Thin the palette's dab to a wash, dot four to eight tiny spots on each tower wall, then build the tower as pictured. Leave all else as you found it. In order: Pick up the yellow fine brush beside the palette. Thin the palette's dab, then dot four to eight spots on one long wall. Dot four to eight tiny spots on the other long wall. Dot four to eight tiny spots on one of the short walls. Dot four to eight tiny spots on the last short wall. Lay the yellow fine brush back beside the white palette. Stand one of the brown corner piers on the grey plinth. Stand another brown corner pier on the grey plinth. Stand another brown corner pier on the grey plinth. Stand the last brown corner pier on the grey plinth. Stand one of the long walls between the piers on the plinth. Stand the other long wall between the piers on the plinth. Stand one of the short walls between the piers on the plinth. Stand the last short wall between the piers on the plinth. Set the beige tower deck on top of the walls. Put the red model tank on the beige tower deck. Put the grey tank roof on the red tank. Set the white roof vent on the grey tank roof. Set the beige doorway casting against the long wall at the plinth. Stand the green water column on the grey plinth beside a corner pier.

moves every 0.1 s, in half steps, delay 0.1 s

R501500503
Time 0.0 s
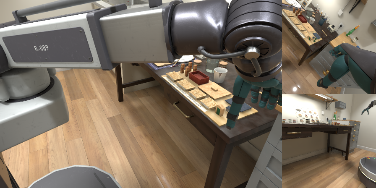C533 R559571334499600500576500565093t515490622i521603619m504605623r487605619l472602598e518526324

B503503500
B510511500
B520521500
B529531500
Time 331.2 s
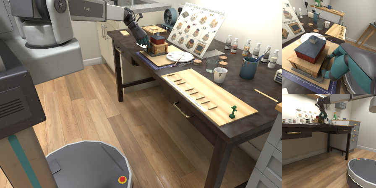C533 R509614566538591517542499409023t515519622i515576623m506536586r491531578l482533570e468565558

R514470471
R523460449501500498500t500502500
R534460423502500496500t501504498i501494499m500500499r500500499l501500500
R544466399502500496500t500503500i500499500m500501500r500500499l500500501
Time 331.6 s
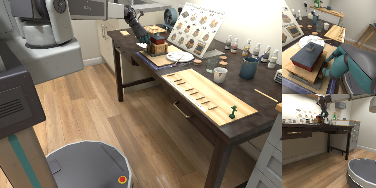C533 R512609561538591517542499409014t515524622i515569623m506536587r491531578l482533570e470560552

R551478383502500494500t500502500i500501500m500500501r499500500
R555492373502500494500m500500501r500500501l500500501
R557502370500500494500r501500500
R557506368500502494500r500500499
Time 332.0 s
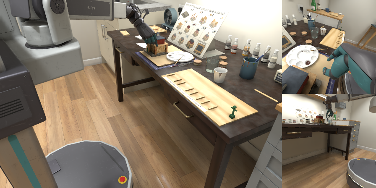C533 R522604537540589519543500410011t515526622i515568623m506536587r491531578l481532570e476556529

R557508368502502494500r500500499
R563508370503500493500
R569508377501500492500
R576508380500502494500
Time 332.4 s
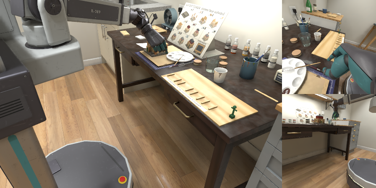C533 R535605510544587521543500410011t515526622i515568623m506536587r491531578l482532570e483557504

R582508382502502494500
R585508386502500494500
R585508384501500492500
R581506380501500492500
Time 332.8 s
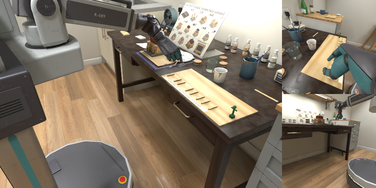C533 R551607486547585522543500410011t515526622i515568623m506536587r491531578l482532570e494559483

R571506376502502494500
R562508372502502494500
R555508369500502494500
R546508365500500494500
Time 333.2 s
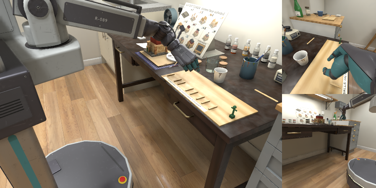C533 R566608460551583524543501410011t515526622i515568623m506536587r491531578l482532570e504560462

R537508364500500494500
R530508361503502493500
R527510362503502493500
R529514365502502494500
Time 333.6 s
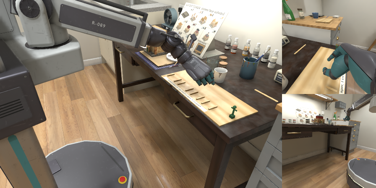C533 R574609432554580526543500410011t515526622i515568623m506536587r491531578l482532570e509563439

R531522374500502494500
R534530393
R530534417500500496500
R523532445
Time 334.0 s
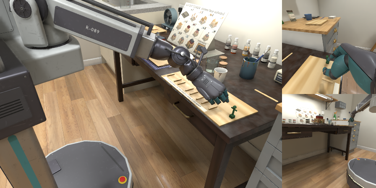C533 R580613406557578527543500410011t515526622i515568623m506536587r491531578l482532570e514567418

R515526469
R509512489500502500500
R503504497
R502500501
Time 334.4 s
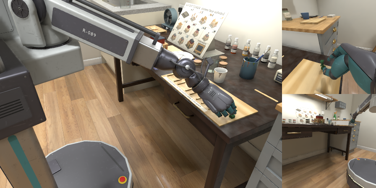C533 R584618398558577528543500410011t515526622i515568623m506536587r491531578l482532570e517572411

hold
hold
hold
hold
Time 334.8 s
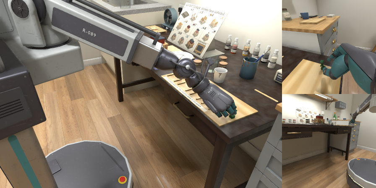C533 R584618397558577527543500410011t515526622i515568623m506536587r491531578l482532570e517572411

hold
R500500504
hold
hold
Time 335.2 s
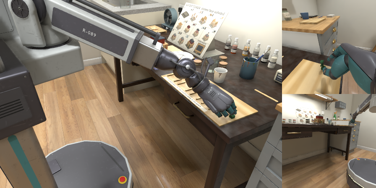C533 R584618398558577527543500410011t515526622i515568623m506536587r491531578l482532570e517572411

hold
hold
hold
hold
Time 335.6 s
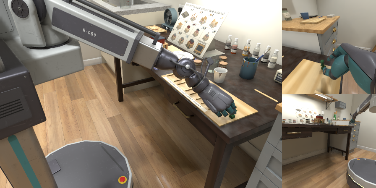C533 R584618398558577527543500410011t515526622i515568623m506536587r491531578l482532570e517572411

hold
hold
hold
hold
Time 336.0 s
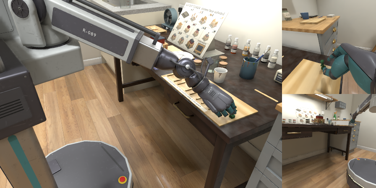C533 R584618398558577527543500410011t515526622i515568623m506536587r491531578l482532570e517572411

hold
hold
hold
hold
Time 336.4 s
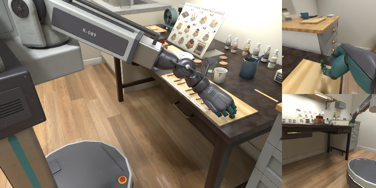C533 R584618398558577527543500410011t515526622i515568623m506536587r491531578l482532570e517572411

hold
hold
hold
hold
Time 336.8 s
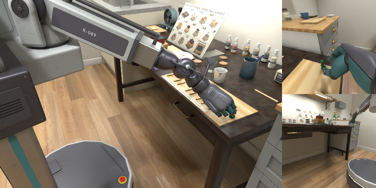C533 R584618398558577527543500410011t515526622i515568623m506536587r491531578l482532570e517572411

hold
hold
hold
hold
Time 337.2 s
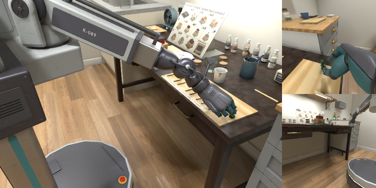C533 R584618398558577527543500410011t515526622i515568623m506536587r491531578l482532570e517572411

hold
hold
hold
hold
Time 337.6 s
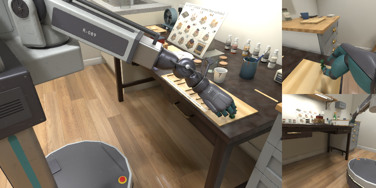C533 R584618398558577527543500410011t515526622i515568623m506536587r491531578l482532570e517572411

hold
hold
hold
hold
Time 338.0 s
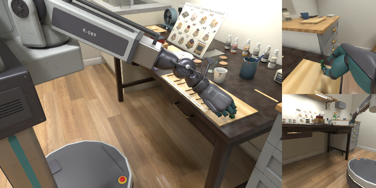C533 R584618398558577527543500410011t515526622i515568623m506536587r491531578l482532570e517572411

R502502501
R504508502
R507514503
R510524506
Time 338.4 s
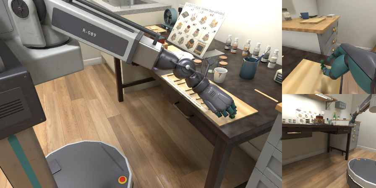C533 R584619398558577527543500410011t515526622i515568623m506536587r491531578l482532570e517573411

R515532506503500499500
R517532507
R517526507
R510518506
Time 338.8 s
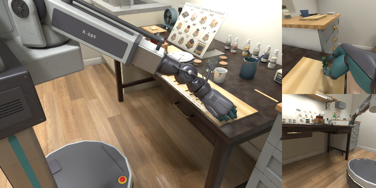C533 R586624399558576528543501410011t515526622i515568623m506536587r491531578l482532570e520578412

R507512505
hold
hold
hold
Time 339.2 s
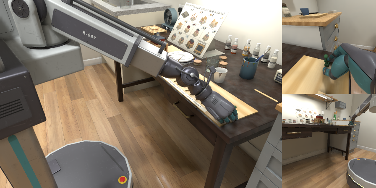C533 R588627400558576528543501410011t516527622i515568623m506536587r491531578l482532570e522580412

hold
Rt499500500i500498500
Rt499504500i500495499
Rt499505500i500494499
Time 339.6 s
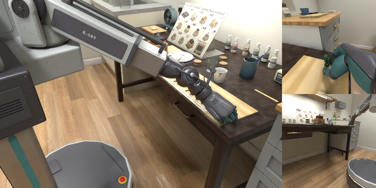C533 R588627400558576528543501410010t516527622i515568623m506536587r491531578l482532570e522580412

Ri500496500
Rt499505500i500501500
Rt499505500i500501500
Ri500498500
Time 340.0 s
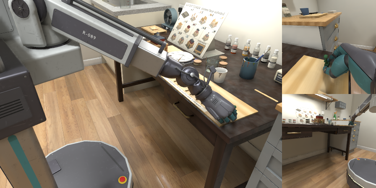C533 R588627400558576528543501410003t516531622i516563622m506536587r491531578l482532570e522580412

Rt499502499m500500499
Rt500506498i501493499m500499496r500499497l501499498
Rt500504498i501495499m500498496r500499496l502499496
Rt500505498i501495499m500498496r500499496
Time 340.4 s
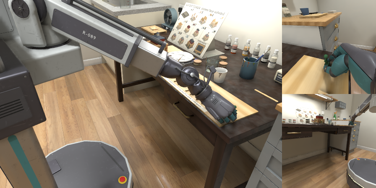C533 R588627400558576528543501410000t516535622i516562622m506536586r491531578l482532570e522580412

Rt500506498m501498496r500499496l501499496
Rm501498496r500499496l501500497
R502496501t500505499m500499496r500499496l501500497
R502488501r500499496
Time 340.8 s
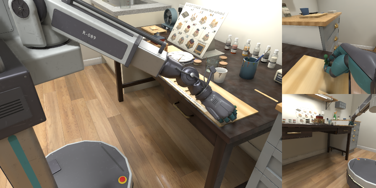C533 R588627400558576528543501410000t516535621i516561622m507534581r492530573l483531565e522580412

R499474508
R496460516m500500498r500500497
R485452537
R475452561
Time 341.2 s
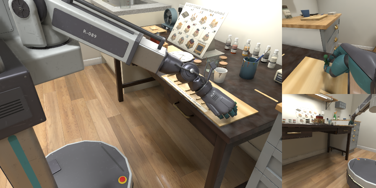C533 R587622401558576528543501409000t515535622i516561622m506533578r492529570l483531562e521576413

R463462589t501505498i500494499
R457474612t501507498i500493499m500500499r500500497l501500500
R457484627t501508497i501492498m500500498l501500499
R463488636t501509497i501491498m500499496r500499496l501500497
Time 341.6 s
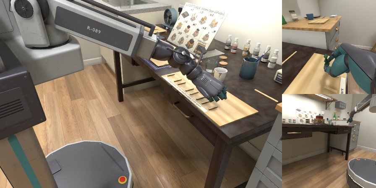C533 R580614418559576528542501409000t516535622i516561622m506533577r492529570l483531562e513569428

R467490640t502510497i502490498m500499496r500499496
R471492642t502511496i502489497m500499496r500500496l500500498
R470492639499498502500t501510496i501490497l500500498
R464492639t501509497i501492498r499500497
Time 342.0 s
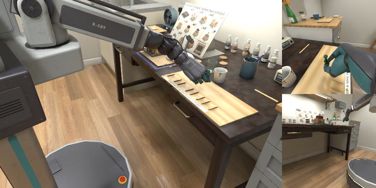C533 R572611446559576527542500409000t516535622i516560622m506532572r492529566l483531559e506566450

R454494637t501511496i501490497m500500499
R444494633t501512496
R436492627i502489497
R429492622
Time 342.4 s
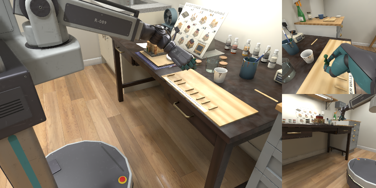C533 R562609474559576527542499409000t516535622i516561622m507532571r492528564l483531557e498565473

R425492618
R418492618
R418492618501500503500
R423492617
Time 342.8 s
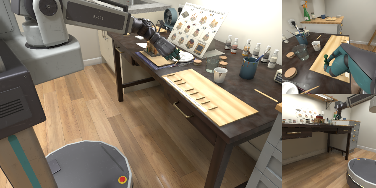C533 R546607499559576527542499409000t516536622i516561622m507532571r492528564l483531557e485563492

R431492623
R436492627
R441498629
R444504628
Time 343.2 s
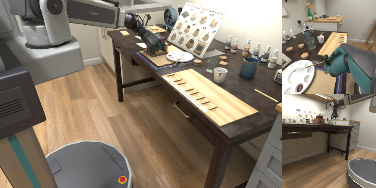C533 R530604524559576527542500409000t516536622i516561622m507532571r492528564l483531557e474561514

R451520618
R458540601
R470556576
R481562551
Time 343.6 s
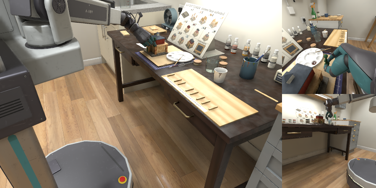C533 R518608548559576527542500409000t516536622i516561622m507532571r492528564l483531557e466565535

R491550527
R496534509t502510496m500500499
R500518500t502508497i501490498
R503508499t501505499i500494499r500501499
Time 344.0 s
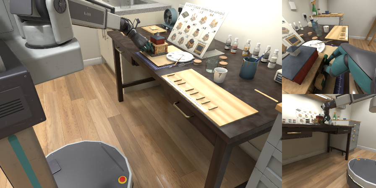C533 R515618555559576527542500409000t516536622i516561622m507532570r492528564l483531557e464574543

Rt501504499i500495499m500500503r500501500l501500503
Ri500496499m500501505r500501502l501500504
Rt500504498i500497499m500501505r500501503l501500505
Rm500501504r499500503
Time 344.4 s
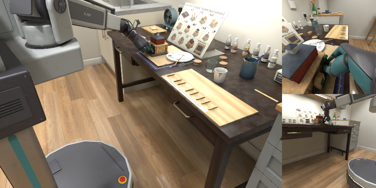C533 R515619555558576527542500409000t517534622i516561622m507532572r492529566l483531558e464575542

Rt500505498m500500503l501501503
Rl501501503
hold
Rt500506498
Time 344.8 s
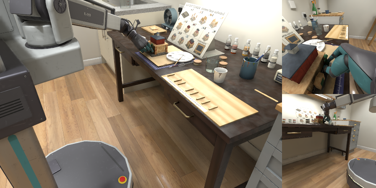C533 R515619555558576527542500409000t516534622i516561622m507533577r492529570l483531562e464575542

Rl501500501
R502500496
Rt501506499i501496499r500500498
R503500497
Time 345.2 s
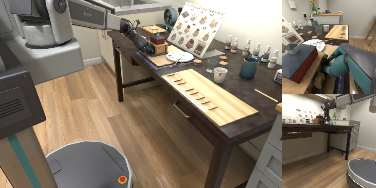C533 R515619555558576527542500409000t516535622i516561622m507533577r492529570l483531562e464575542

hold
hold
hold
hold
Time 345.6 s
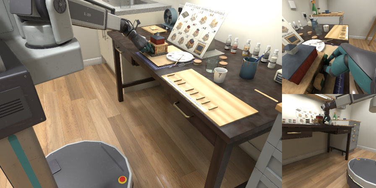C533 R515619554558576527542500409000t517535622i516562622m507533577r492529570l483531562e464575542

hold
hold
hold
hold
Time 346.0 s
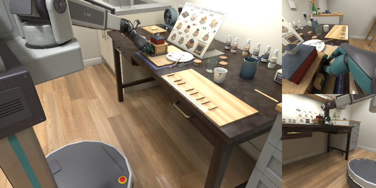C533 R515619554558576527542500409000t517535622i516562622m507533577r492529570l483531562e464575542

hold
hold
R500502500
R500506500500498500500
